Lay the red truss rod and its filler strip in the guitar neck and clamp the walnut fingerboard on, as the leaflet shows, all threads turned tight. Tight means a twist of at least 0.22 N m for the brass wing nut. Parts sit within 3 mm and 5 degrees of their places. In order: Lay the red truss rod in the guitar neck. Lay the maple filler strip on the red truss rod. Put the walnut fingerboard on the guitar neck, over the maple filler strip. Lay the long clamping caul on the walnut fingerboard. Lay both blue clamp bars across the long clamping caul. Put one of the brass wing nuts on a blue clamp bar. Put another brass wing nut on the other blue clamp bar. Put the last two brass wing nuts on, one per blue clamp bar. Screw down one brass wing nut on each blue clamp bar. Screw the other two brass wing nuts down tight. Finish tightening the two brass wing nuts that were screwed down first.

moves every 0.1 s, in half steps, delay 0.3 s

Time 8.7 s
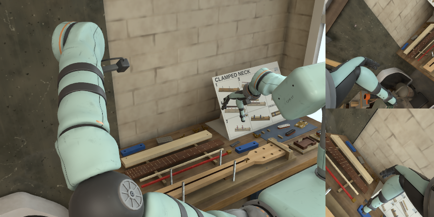C527 R562641497497600507448493585081t513490603i518589604m503590605e647621472 L450580397500600500547500412081t513510603i518411604m503410605e476572314

hold
hold
hold
hold
hold
R503494497
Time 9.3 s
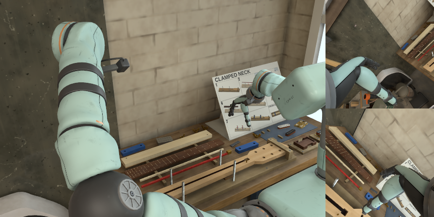C527 R566643496500600500453500588081t513490603i518589604m503590605e648621472 L450580397500600500547500412081t513510603i518411604m503410605e476572314

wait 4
Li499500500m500510501
Li497500500m500537490
Li496500500m501549470
Li496500500m502538462
Lm502518470
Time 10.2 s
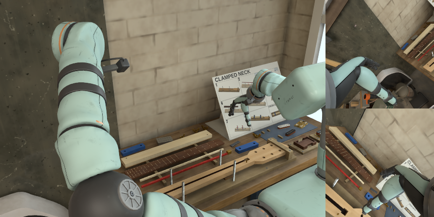C527 R566643496500600500453500588081t513490603i518589604m503590605e649621472 L450580397500600500547500412080t513510603i517411604m503425605e476572314

Lm501505486
Lm500502494
Lm500500496
Lm500500497
Ri499500500m500490501
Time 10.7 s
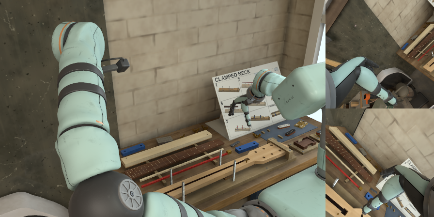C527 R566643496500600500453500588081t513490603i518589604m503590605e649621472 L450580397500600500547500412060t513511603i513412604m505464566e476572314

Ri497500500m500463490
Ri496500500m501450470
Ri496500500m502462462
Rm502482470
hold
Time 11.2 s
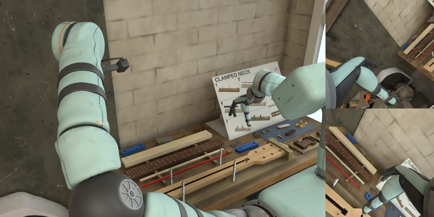C527 R566643496500600500453500588069t513490603i515589604m504554596e649621472 L450580397500600500547500412060t513511603i513412604m505464563e476572314

Rm500498494
Rm500500496
L500500496
L490510492498498499500
Rm500500499 L476530486497494497500
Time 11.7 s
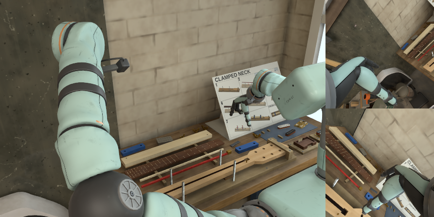C527 R566643496500600500453500588060t513489603i513588604m505536565e649621472 L450580397500600500547500412060t513511603i513412604m505464563e476572314

L461556480496492494500e460548492
L449586481492490493500e443570496
L451610493488492493500e436586508
L465626516484496496500e432598528
L489634543483502499500e434606551
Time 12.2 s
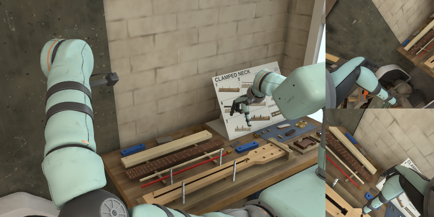C527 R566643496500600500453500588060t513489603i513588604m505537562e649621472 L441593394504600497552495415060t513511603i513412604m505464563e467582312

L518630577486506503500
L550618616496502500500
L582596642507498499500
L609574646512498503500e484562629
L625550633515502506500e501540630
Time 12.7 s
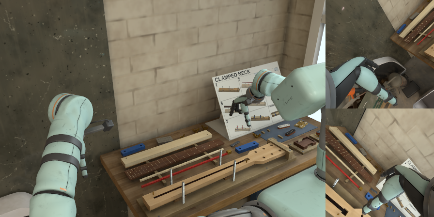C527 R565643495500600500453500588060t513489603i513588604m505537562e649621472 L439626407506599485551484416060t513511603i513412604m505464563e453605323

L626528610517508507500e511526615
L611516582517508507500e518516594
L582506553513506505500e515508564
L546500525508504501500
L515500506
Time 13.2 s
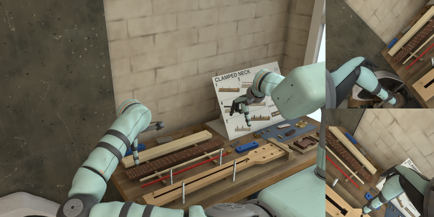C527 R566643496500600500453500588060t513489603i513588604m505537562e649621472 L472643445501600496549496413060t513511603i513412604m505464563e450621362

hold
hold
L502496496
R501500498t500503501i500497501 L503498499t500497501i500503501
R496508500t500508501i500492498 L504506506t500492501i500508498
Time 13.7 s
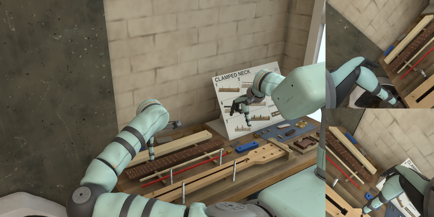C527 R566643496500600500453500588060t513489603i513588604m505537562e649621472 L477643449500600500547500412060t513511603i513412604m505464563e451621367

R490516503t500511497i500488493 L506516511t500489497i500512493
R488520504t500511493i500488489 L505520513t500489493i500512489
R487522505t500511487i500490488 L505520515t500489487i500510488
R482528508t500510489i500490493 L509526521t500490489i500510493
R479534509t500512493i501490497 L511532526t500488493i501510497
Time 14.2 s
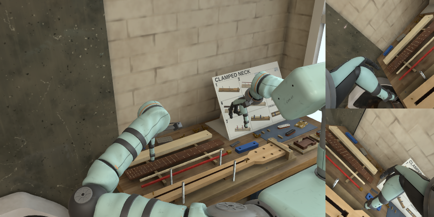C527 R564646497500600500453500588042t513501602i513574599m505537562e647623472 L478647451500600500547499412041t513499602i513426599m505464563e452623369

R477538510t500510497i501491499 L511536526t500490497i501509499
R477538510t501509499i501492500 L511538526t501491499i501508500
R478540511503500499500t501510499 L511540526502500501500t502490499
R477544508i501495500 L513542527i501505500
R477546508t500498500i501497499 L510544528t500502500i501503499m500500499
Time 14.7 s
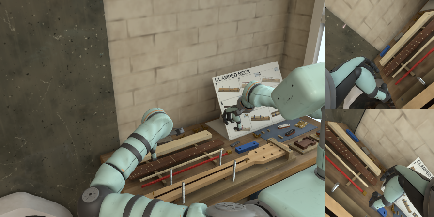C527 R558657500500600499453501588019t513517591i514559592m505537562e642630473 L481657458500600499548499412019t513483591i514441592m505464563e455630375

R479544509t500502498i502490496m500500498 L511544526t500498498i502510496m500500498
R484544507t500499500i500499500m499500500 L510544517t499500500i500501500m500499500
R490546503t500503500m500500501 L506544511t500497500m500500501
R493544501t500502500i499500501m500500501 L505546509t500498500i500500501m500500501
R494542500t501508497i501493497m500500498 L506544507t500498500i499498500
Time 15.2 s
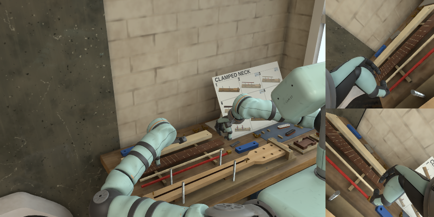C527 R552670503501600500453500588009t514522590i516551590m505537561e636638472 L483670466500600500547500412008t514477590i516449590m505463561e459638380

R497534501t500501500i500499500m500500499 L501536503t500499500
R500526500i499503501m500500501 L502526501
R501520498t500497502 L501522498
R502518496m500500501 L501518498
R502510496 L501510498
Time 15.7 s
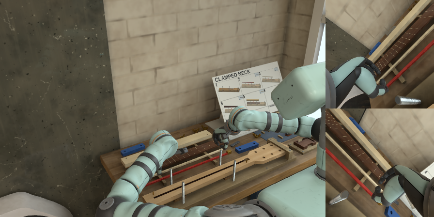C527 R550681504500600500453500588005t514526590i515551591m505536561e635645470 L484681468500600500547500412008t514475590i515446591m505463562e462645380

R501502498i500501500
hold
hold
hold
hold
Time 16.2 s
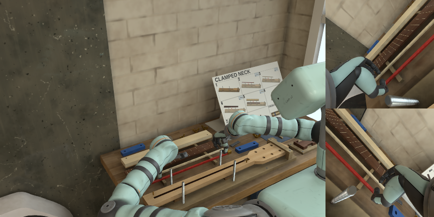C527 R550685503500600500453500588008t514524591i515554592m505536562e635646470 L484684468500600500548500412008t514475590i515445591m505463562e462646380

hold
L502494496
L502494494
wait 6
R499514497 L498514499
R499530497 L497532501
R501530498 L500534500
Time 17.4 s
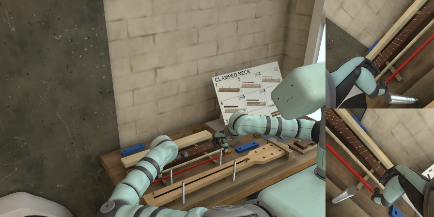C527 R550685503500600500453500588009t514524591i515554592m505536562e635646470 L484684468500600500547500412008t514475590i515445591m505463562e462646380

R501522498 L501524498
R501512498 L501512498
hold
hold
Rt500503500i500497500 Lt500498500i500502500
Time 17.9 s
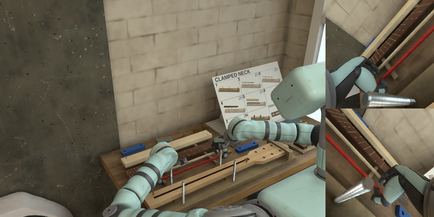C527 R550691504500600500453500588009t514524591i515554592m505536562e635650469 L484691468500600500547500412008t514475590i515445591m505463562e463650379

Rt500505500i500495500 Lt500496500i500504500
hold
Ri501495500 Lt500497500i500504500
Ri501495500 Li500504500
Ri501495500 Li500504500
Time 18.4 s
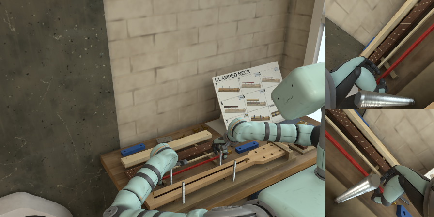C527 R550692503500600500453500588004t514527591i515551592m505536562e635650468 L484692468500600500547500412005t514473590i515448591m505463562e463650379

Rt500503500i500495500 Lt500498500i500505500
Rt500504500i500497500 Lt500497500i500505500
Rt500501499i500499499 Lt500496500i500505500
Rt501503497i501497497m500500498 Lt500500499i500501499
Rt501503497i501495497m500500497 Lt501498498i501502498m500500499
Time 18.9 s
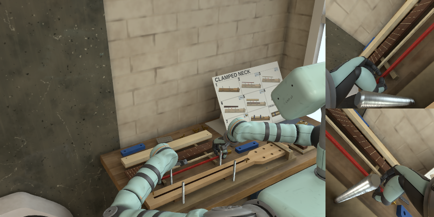C527 R550692503500600500453500588000t514530591i516545592m505536562e635650468 L484692468500600500547500412000t514470590i515453592m505463562e463650379

Rt501504498 Lt501496497i501504497m500500497
R501496498m500500497 Lt501497498i501503498
Rm500500497 Lt500496498i500504498m500500497
Lm500500497
Rm500500497
Li501504498m500500497
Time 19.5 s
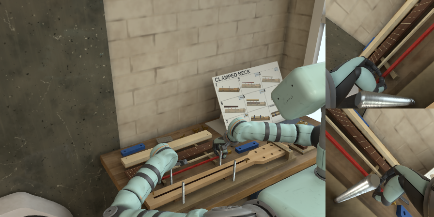C527 R550692503500600500453500588000t515530590i516545592m505536559e635650468 L484692468500600500547500412000t515470590i516454591m505463560e463650379

hold
Rt500505498m500500498
Lm500500498
hold
Rm500501499
Lm500499498
R501494498 L501496498
R501484498 L501486498
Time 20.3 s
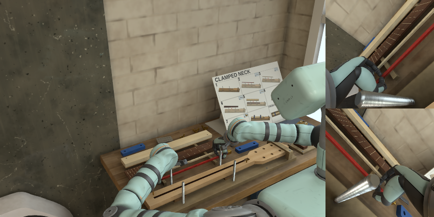C527 R550692503500600500453500588000t515530591i516545592m505537553e635650468 L484692468500600500548500412000t515470590i516455591m505463554e463650379

R502470496 L502470496
R507450488 L505448487
R514430477 L512430477
R518416466 L518418466
R525412454 L525414454
R533424440 L533426440
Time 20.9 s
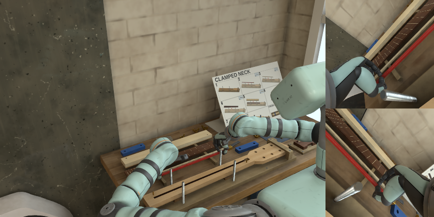C527 R551682501500600501453500588000t514530591i516545592m505537553e636645470 L485682466500600500548500412000t515470590i516455592m505462553e461646378

R537446431 L537448431
R538488429 L538488429
R535528436 L535528436
R520552461 L520552461
R508558486 L508558486
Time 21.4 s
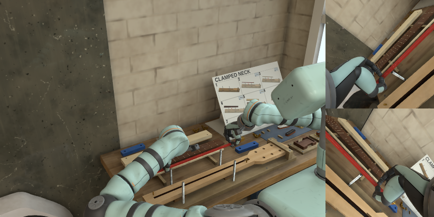C527 R560667485500600501453499588000t514530591i516545592m505537553e645636471 L494667450500600501547501412000t515470590i516455592m505462552e456637373

R502548496 L502548496
R501532498 L501532498
R502516496 L502516496
R502504496 L502504496
hold
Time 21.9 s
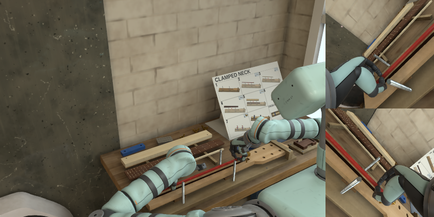C527 R562681481500600500453500588000t514530591i516545592m505537553e648644468 L496681445500600500547500412000t515470590i516455592m505462552e456645369

L501498498
hold
hold
hold
hold
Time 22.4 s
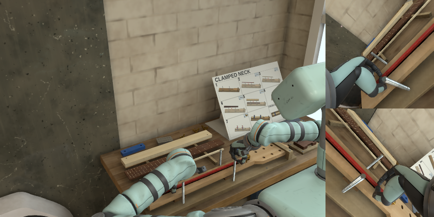C527 R562682480500600500453500588000t514530591i516545592m505537553e648645468 L496682445500600500547500412000t515470590i516455592m505462552e457645369

Lt501495499
hold
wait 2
R501498498
R502500496 L501498498
R502500496 L501500498
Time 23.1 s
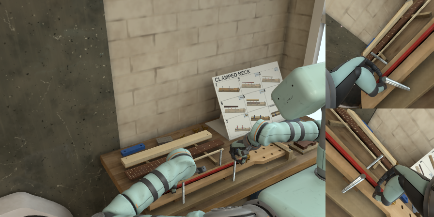C527 R562682480500600500453500588000t514530591i516545592m505537553e648645468 L496682445500600500547500412000t515469591i516454592m505462552e457645369

R501502498 L501502498
R501504498 L501504498
R501502498 L501504498
R501500498 L501502498
R501500498
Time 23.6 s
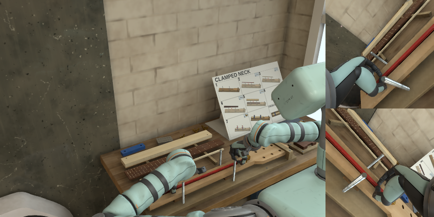C527 R562683480500600500453500588000t514530591i516545592m505537553e648646468 L496683445500600500547500412000t515469591i516455592m505462552e457646369

hold
R501496498
hold
Rt500503499 Lt501496498
Rt500501499i500499499 Lt500499499i500501499
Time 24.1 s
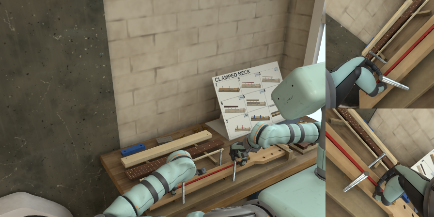C527 R562684480500600500453500588000t514530591i516545592m505537553e648646468 L496684445500600500547500412000t515469591i516455592m505462552e457646369

Rt500499500i500501500 L501496498t500501500i500499500
R501494498t500499500i500502500 Lt500502500i500498500
Rt500497500i499505500m500500501 L501494498t500503500i500497500
Rt500493501i499509500m500499505 Lt500507500i499492500m500501504
R501492498t500496500m500499506 L501492498t500505500m500500505
R500474500m500499506 L501474498t500503500m500500505
R495460507m500500505 L498458506m500500505
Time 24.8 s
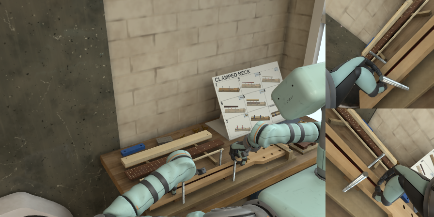C527 R562683480500600500453500588002t514528591i515548592m505537554e648646468 L496683445500600500547500412002t515472591i516452592m505462553e457646369

R482468534503500503500 L483466532504500502500m500500504
R465482564507500505500 L468480563507500505500m500501504
R456496581510500506500 L458492582510500506500
R453504589511500505500 L453502589513500505500
R456510586511500505500 L455512583511500505500
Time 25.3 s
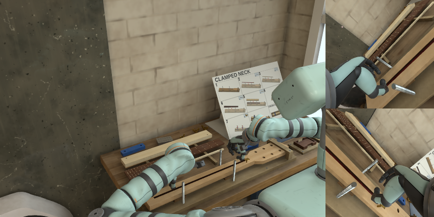C527 R559677486499600502453498588008t514525591i515554592m505536562e644643469 L493677450499600502547502412009t515476591i515446592m505463560e457643373

R461518575510500506500 L460518572510500506500
R473526550 L473524550
R487528527 L485528526
R495520511504500502500 L494520510
R499508502 L499508502
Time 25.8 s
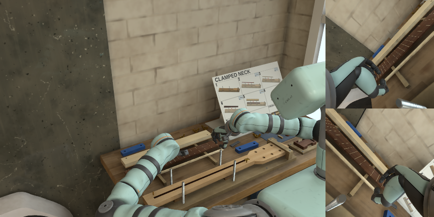C527 R548680507495599509453490588008t514525591i515555592m505536562e635646470 L482679471495599509547510413008t515476591i515446592m505464562e462645380

L503502499
hold
hold
hold
L501496498
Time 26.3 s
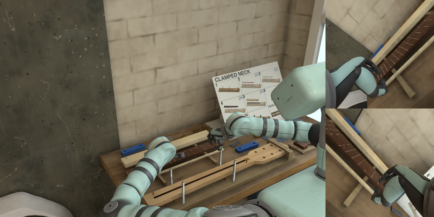C527 R546685511494599511453488587008t514525591i515555592m505536562e633648469 L480684475494599511547512413008t515476591i515446592m505464562e464648381

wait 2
R499512497 L499514497
R500528496 L499530497
R502530496 L498530499
R501522498 L501524498
R501510498 L502512496
hold
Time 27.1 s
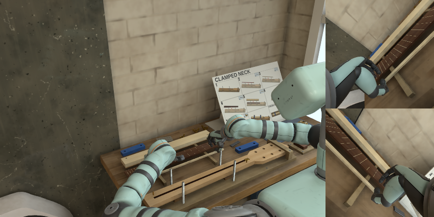C527 R546689511494599511453488587008t514525591i515555592m505536562e633651468 L480689475494599511547512413008t515476591i515446592m505464562e465650381

L501496498
hold
Rt500503500i500497500 Lt500497500i500503500
Rt500505500i500495500 Lt500495500i500505500
Ri500495500 Li500505500
Ri501495500 Li501505500
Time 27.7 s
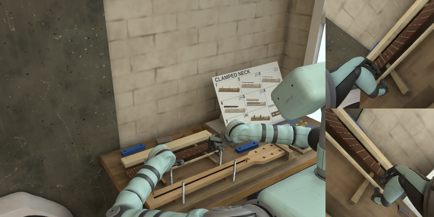C527 R546692511494599511453488587008t514525591i515555592m505536562e632652468 L480692475494599511547512413008t515476591i515446592m505464562e465651380

Ri501495500 Li501505500
Rt500502500i501495500 Lt500498500i501505500
Rt500503500i500495500 Lt500497500i500505500
Rt500501500i500499500 Lt500499500i499500500
Rt500501498i500498498 Lt500498498i500502498
